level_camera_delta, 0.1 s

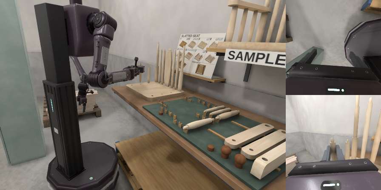R -12 212 1365, 27 -4 96, 96 0 -27, 17. L -535 588 1331, -19 97 13, 58 22 -79, 110. Base. Camera 1162, 1 32 95, 100 -3 0

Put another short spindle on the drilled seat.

R501502500500500500483 L500500500 B500500500
